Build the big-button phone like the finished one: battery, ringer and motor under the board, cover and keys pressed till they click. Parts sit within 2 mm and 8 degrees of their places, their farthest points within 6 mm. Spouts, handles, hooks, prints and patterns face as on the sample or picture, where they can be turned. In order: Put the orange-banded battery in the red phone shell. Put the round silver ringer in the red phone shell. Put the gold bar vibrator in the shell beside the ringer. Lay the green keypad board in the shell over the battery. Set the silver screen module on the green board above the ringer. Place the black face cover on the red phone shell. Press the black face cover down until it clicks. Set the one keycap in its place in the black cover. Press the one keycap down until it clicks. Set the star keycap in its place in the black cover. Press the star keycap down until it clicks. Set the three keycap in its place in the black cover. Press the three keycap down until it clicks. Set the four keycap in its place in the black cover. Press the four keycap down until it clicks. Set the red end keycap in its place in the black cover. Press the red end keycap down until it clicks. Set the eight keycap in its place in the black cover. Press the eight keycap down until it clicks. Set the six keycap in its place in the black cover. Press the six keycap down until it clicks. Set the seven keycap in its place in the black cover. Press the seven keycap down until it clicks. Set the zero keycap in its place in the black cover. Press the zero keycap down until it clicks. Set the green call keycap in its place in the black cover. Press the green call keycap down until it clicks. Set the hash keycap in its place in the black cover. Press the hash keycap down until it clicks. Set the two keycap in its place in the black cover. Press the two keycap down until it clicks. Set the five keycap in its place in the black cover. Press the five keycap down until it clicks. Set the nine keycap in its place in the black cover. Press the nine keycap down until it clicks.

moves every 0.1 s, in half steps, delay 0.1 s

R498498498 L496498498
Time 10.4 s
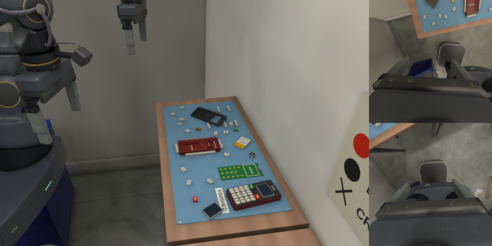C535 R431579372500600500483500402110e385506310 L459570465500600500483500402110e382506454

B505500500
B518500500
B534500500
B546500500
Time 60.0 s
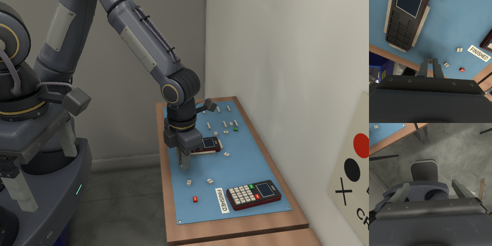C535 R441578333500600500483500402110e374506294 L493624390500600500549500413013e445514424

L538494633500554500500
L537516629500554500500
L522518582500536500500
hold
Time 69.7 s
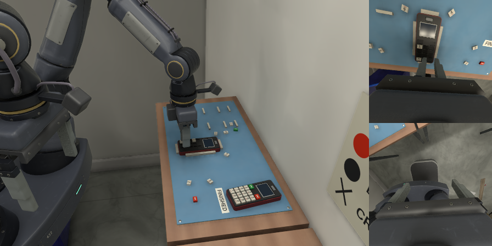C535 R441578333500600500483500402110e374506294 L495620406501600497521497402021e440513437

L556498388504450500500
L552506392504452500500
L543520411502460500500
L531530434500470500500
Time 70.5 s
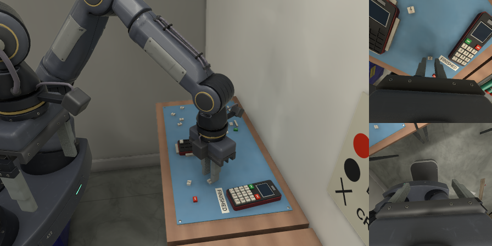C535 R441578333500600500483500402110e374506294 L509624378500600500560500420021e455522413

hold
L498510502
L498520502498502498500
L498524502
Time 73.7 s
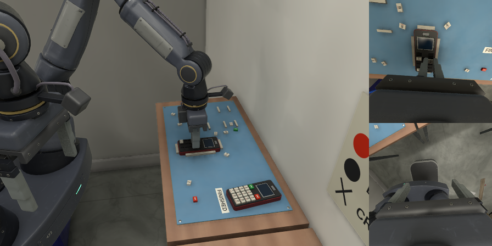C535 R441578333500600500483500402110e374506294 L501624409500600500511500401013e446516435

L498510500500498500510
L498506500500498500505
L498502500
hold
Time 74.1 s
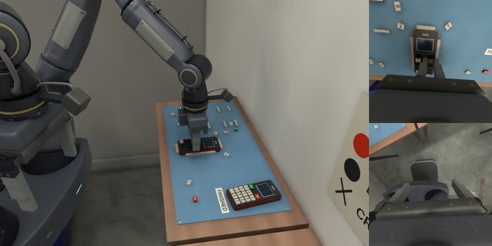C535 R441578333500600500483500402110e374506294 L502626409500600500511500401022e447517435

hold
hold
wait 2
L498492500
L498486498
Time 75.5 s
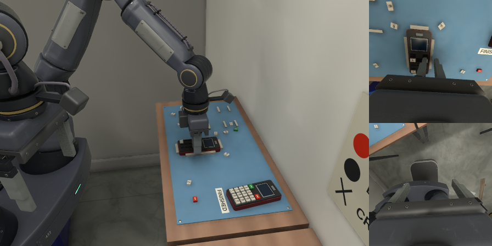C535 R440578333500600500483500402110e374506294 L502625406501600497512497401018e448517435

L496534500
hold
L496530500
L496506500
L504482500498508502500
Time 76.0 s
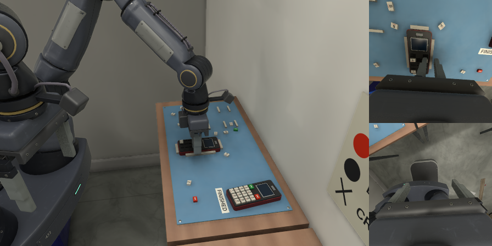C535 R440578333500600500483500402110e374506294 L502625406501600498512498401018e448517435

L538470495498544500500
L577468492500584498500
L601496491504606498500
L597522491504602498500
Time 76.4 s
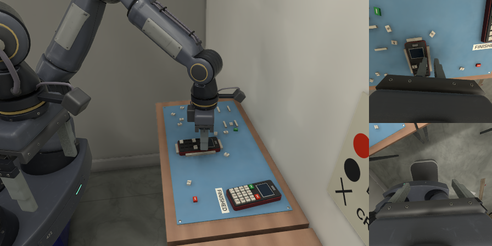C535 R441578333500600500483500402110e374506294 L510621405500600498482498402018e451520436

L561524494502568498500
L520508499
hold
hold
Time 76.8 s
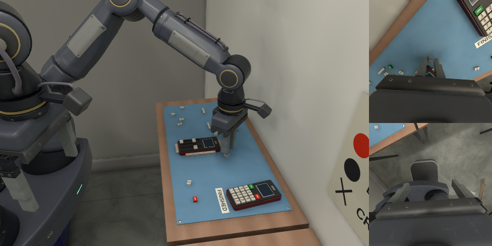C535 R441578333500600500483500402110e374506294 L524624404500600500438499421018e461529435

hold
hold
R498500500 L498510500
L498522500500502500500
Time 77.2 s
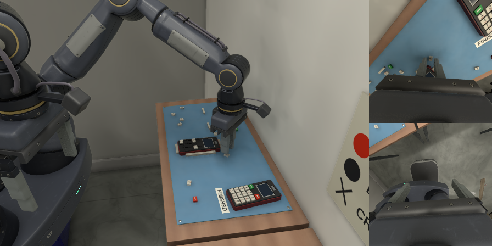C535 R441578333500600500483500402110e374506294 L524624404500600500438500421018e461529435

L498524500
L498518500
L498508500
hold
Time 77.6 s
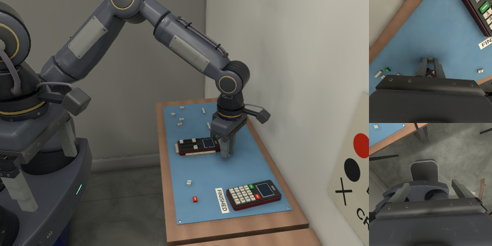C535 R441578333500600500483500402110e374506294 L524629404500600500438500422018e463531434

hold
L498498500500500500489
hold
hold
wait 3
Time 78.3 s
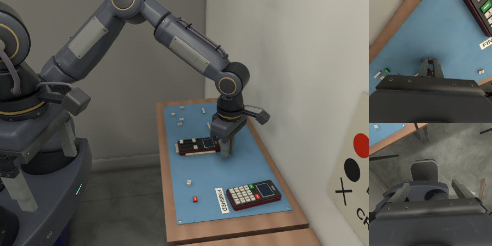C535 R441578333500600500483500402110e374506294 L524629403500600500438500422009e463531434

hold
hold
L498474500
L490452505500506500500
L448448526500542500500
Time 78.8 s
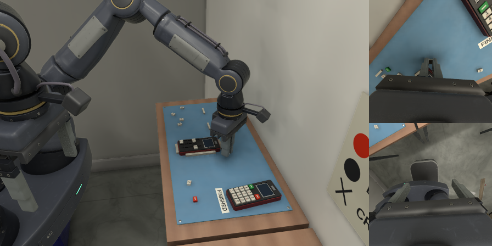C535 R441578333500600500483500402110e374506294 L524626403500600500437500422009e462530434

L402466549500584500500
L377492563500606500500
L377514561500604500500
L419518538500568500500
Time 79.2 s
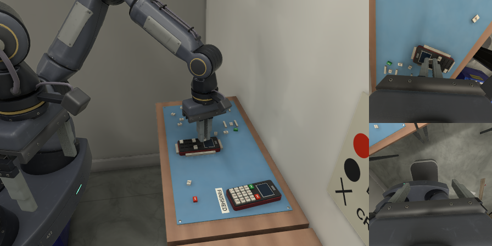C535 R441578333500600500483500402110e374506294 L504621413500600500405500468009e449521445

L467508514500528500500
hold
hold
L498504500
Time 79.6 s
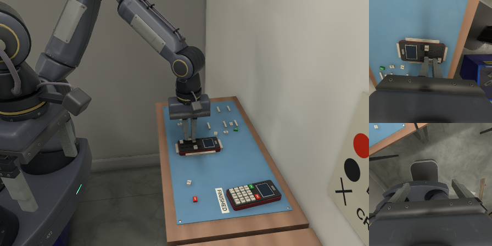C535 R441578333500600500483500402110e374506294 L498623416500600500401500489009e443518449

L498508502
L500510502
L500508500500500500505
hold
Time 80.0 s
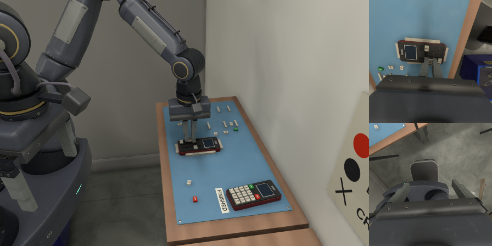C535 R441578333500600500483500402110e374506294 L498625417500600500401500488009e444519449

L498500500
hold
hold
hold
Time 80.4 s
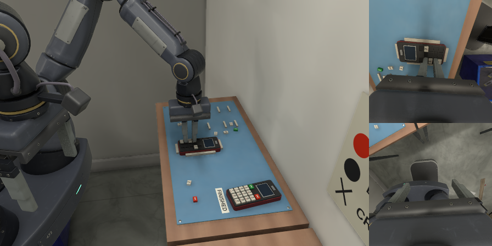C535 R441578333500600500483500402110e374506294 L498625417500600500401500489014e444519449

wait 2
L498494500
L500490500
L510492503500500496500
L520500503501500492500
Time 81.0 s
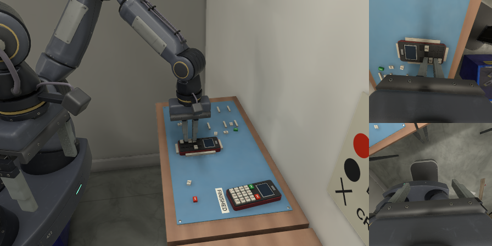C535 R441578333500600500483500402110e374506294 L498624417500600500401500489014e444519449

L516508503
L506516500
L500524500
L498536500
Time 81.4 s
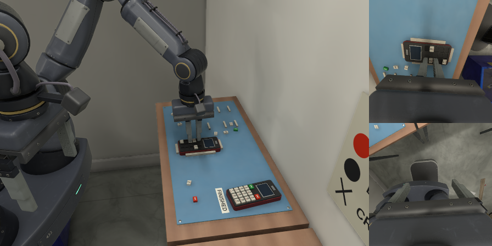C535 R441578333500600500483500402110e374506294 L501625417503600500401503489014e445519449

L498538500
hold
hold
hold
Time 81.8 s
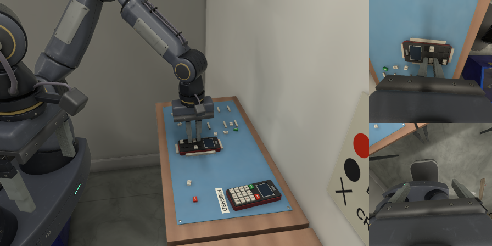C535 R440578333500600500483500402110e374506294 L501625417503600500401503489014e446520449

L498508500
L498482496500496500507
L498470478500480498500
L495466454500460498500
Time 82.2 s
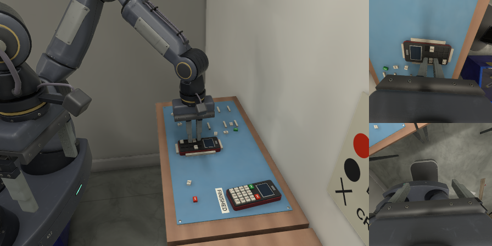C535 R441579333500600500482500402110e374506294 L501624417502600500401502486014e445520449

L494472413500430500500
L495480383500402502500
L494488365498388502500
L494496365498386502500e533508412
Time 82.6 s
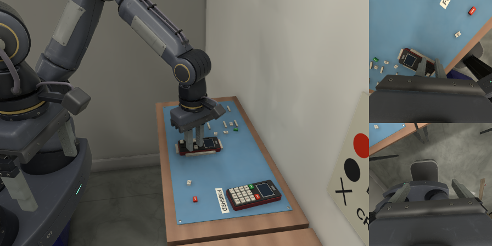C535 R441578333500600500483500402110e374506294 L500619397501600502423502436021e447517439

L494504367498386502500e531512408
L494514369498386500500
L495526397498410500500
L495530429498438500500
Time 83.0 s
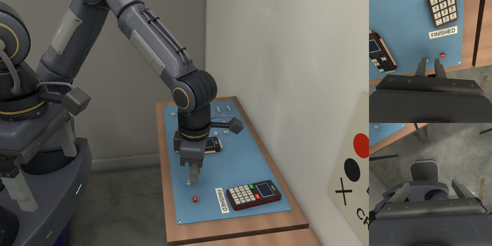C535 R441578333500600500483500402110e374506294 L499621371500600501490501400021e453519420

L498522468498468500500
L499508490
hold
L498498502
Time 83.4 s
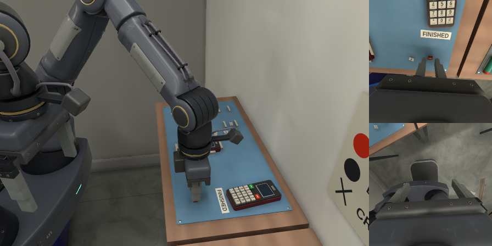C535 R441578333500600500483500402110e374506294 L499624364499600500511500401021e454522411

hold
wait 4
L498512502500502498500
L498522502
L498526502500502500500
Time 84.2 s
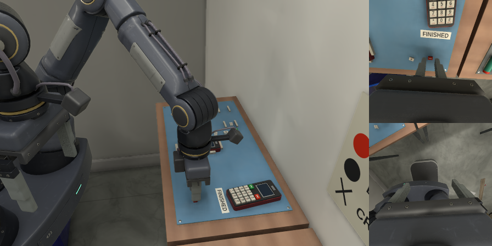C535 R441578333500600500483500402110e374506294 L499625364500600500510500401021e455522411

L500518502
hold
hold
L498498502500500500487
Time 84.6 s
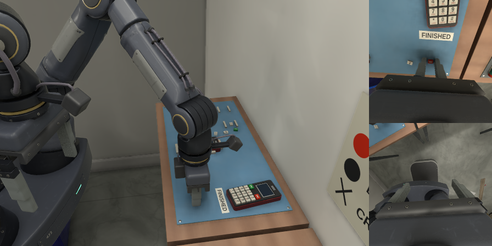C535 R441578333500600500483500402110e374506294 L499629364500600500509500400021e456524410

hold
L498500500
hold
hold
L498498502
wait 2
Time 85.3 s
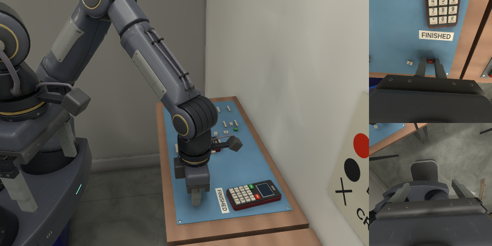C535 R441578333500600500483500402110e374506294 L499629364500600500509500400019e456524410

hold
hold
hold
L498498500500500500490
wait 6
L498474502
L500452504
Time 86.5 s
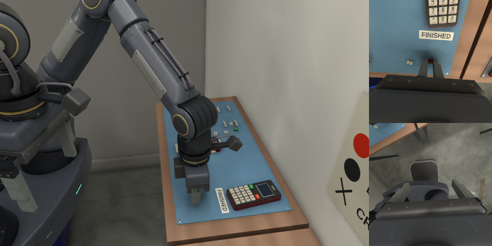C535 R441578333500600500483500402110e374506294 L499629364500600500509500400012e456524410

L501452518
L503470540
L509480575
L510484603500498500500
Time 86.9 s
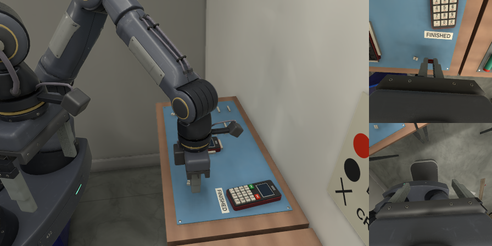C535 R441578333500600500483500402110e374506294 L500621368500600500509500400012e453520414

L511490617
L511496619500498500500
L512504615
L510512613500498500500
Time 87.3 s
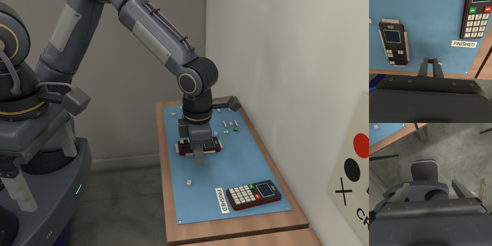C535 R441578333500600500483500402110e374506294 L502619390500600500510500401012e449517427

L507518591
L506520561
L502512528
L499504508
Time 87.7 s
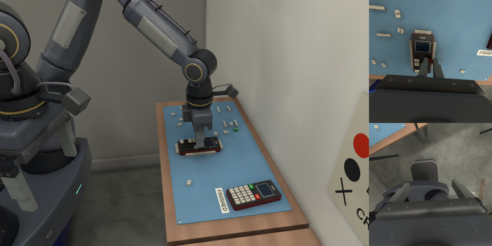C535 R441578333500600500483500402110e374506294 L504622409500600499511499401012e447517435

L498498500
hold
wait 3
L500498498
hold
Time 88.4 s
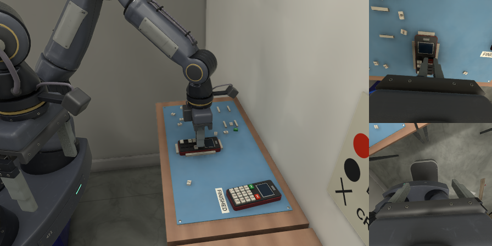C535 R441578333500600500483500402110e374506294 L504623410500600500511500401012e447517436

hold
hold
L498504500
L498510500
L498512500
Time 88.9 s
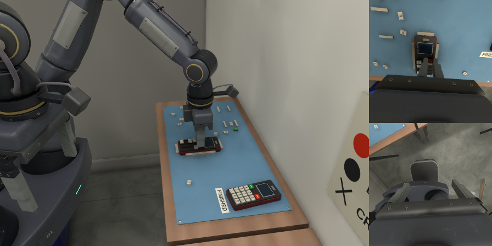C535 R441578333500600500483500402110e374506294 L505623409500600500511500401012e448517436

L498510500500498500510
L496506500500500500505
L496502500500500500500
hold
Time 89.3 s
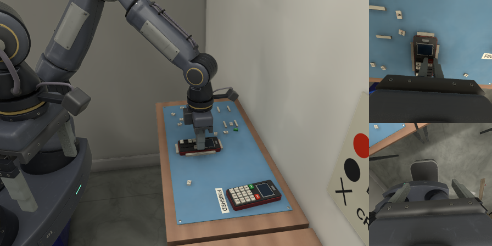C535 R441578333500600500483500402110e374506294 L505625409500600500512500401012e449518435

hold
hold
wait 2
L498492500
L500488498
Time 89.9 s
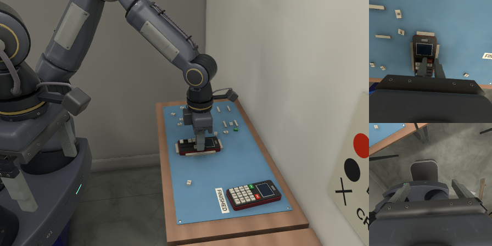C535 R441578333500600500483500402110e374506294 L504626409500600500512500401017e449518435

L501490486496500500500
L502498478494500498500
L501508482494500498500
L499516492
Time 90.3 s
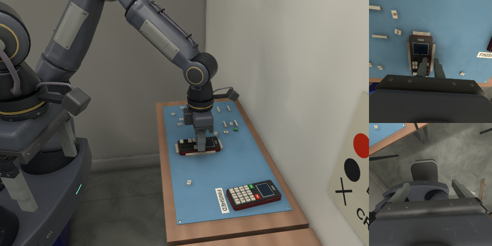C535 R441578333500600500483500402110e374506294 L505625406501600497512497401017e449518435

L498524500
L498536500
L498536500
hold
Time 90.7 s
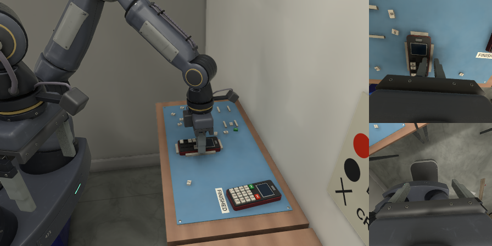C535 R440578333500600500483500402110e374506294 L505625406501600497512497401018e450518435

hold
hold
L498508502
L502482506498500502500
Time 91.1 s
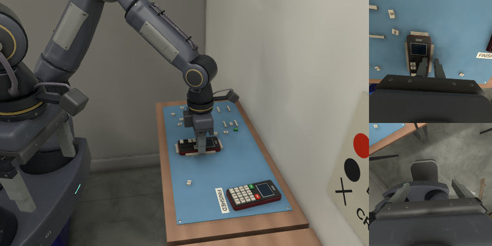C535 R440578333500600500483500402110e374506294 L505625406501600498512498401018e450518434

L520468526498496500500
L542464553500492498500
L564480579502490500500
L577494592504488500500e536534525
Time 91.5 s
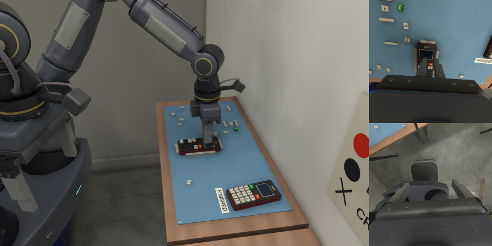C535 R441578333500600500483500402110e374506294 L511620413501600498515498401017e449518436

L572516587504488500500
L559530572502490500500
L533524541502494500500
L511508515
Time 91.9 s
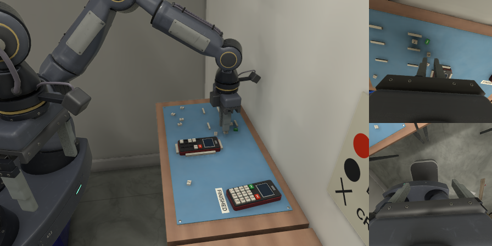C535 R441578333500600500483500402110e374506294 L525624430499600500523500403017e457526441

hold
L496498498500500498500
hold
hold
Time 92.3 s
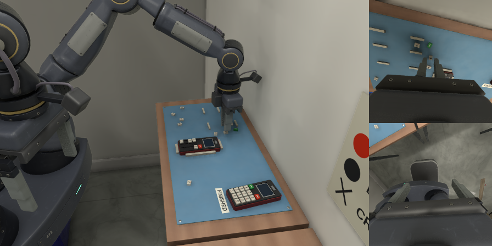C535 R441578333500600500483500402110e374506294 L526624430500600500523500403017e458527441

L498510500500502500500
L500522500
L500524500500502500500
L498518500
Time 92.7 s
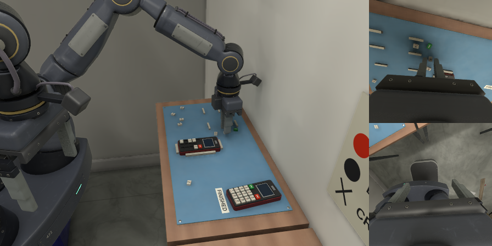C535 R441578333500600500483500402110e374506294 L526627430500600500522500403017e459528441

hold
L498502500
hold
L498498500500500500489
L498498500
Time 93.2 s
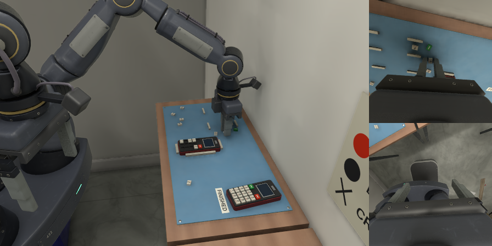C535 R441578333500600500483500402110e374506294 L526629430500600500522500402017e460529441

hold
hold
hold
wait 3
L498474500
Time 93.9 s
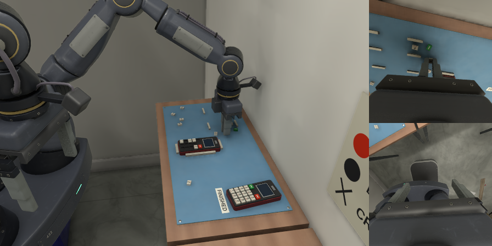C535 R441578333500600500483500402110e374506294 L526629430500600500522500402009e460529441

L496452498500498500500
L485452491500482500500
L469468484500462500500
L448482470500434500500
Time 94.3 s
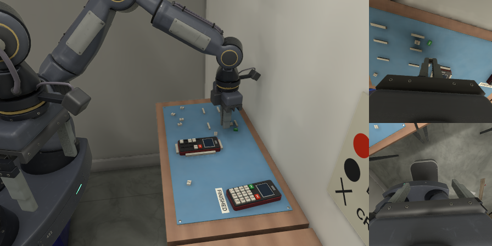C535 R441578333500600500483500402110e374506294 L524622429500600500530500405009e457526440

L431486459500408500500
L421490452500394500500
L419496454500390500500
L417504454500390500500
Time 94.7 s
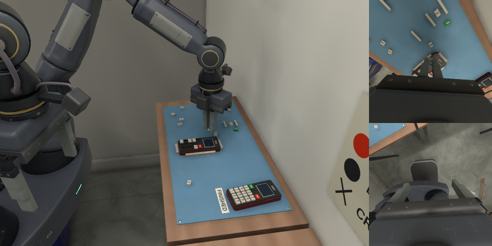C535 R441578333500600500483500402110e374506294 L513619422500600500575500434009e448518435

L421510456500394500500
L440514466498418500500
L460516477500444500500
L479512488500470500500
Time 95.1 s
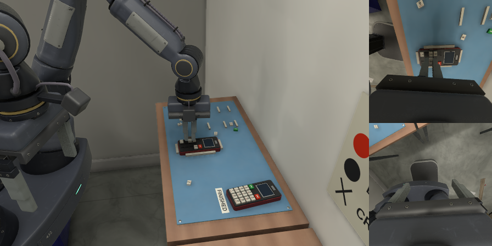C535 R441578333500600500483500402110e374506294 L497622413501600500600499504009e440511429

hold
hold
hold
hold
L498504500
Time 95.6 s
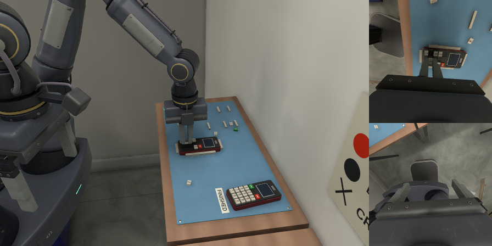C535 R441578333500600500483500402110e374506294 L495623412500600500599500512009e439511427

L498510500
L498512500
L498510500500500500505
hold
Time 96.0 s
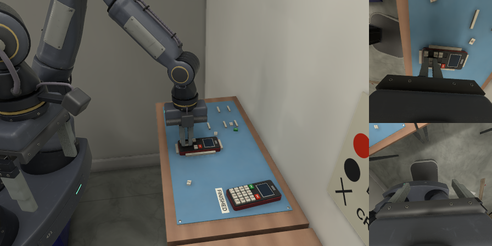C535 R441578333500600500483500402110e374506294 L495625412500600500599500512009e441511427

hold
hold
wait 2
L498494502
L496488502500500502500
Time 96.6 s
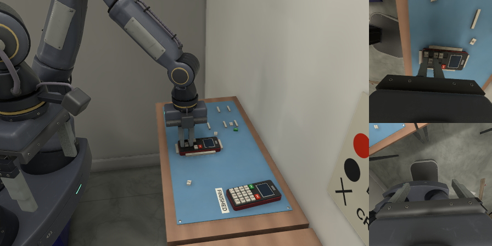C535 R441578333500600500483500402110e374506294 L495626412500600500599500512014e441512427

L488490499500500504500
L478498498500500506500
L482508499500500506500
L490516499
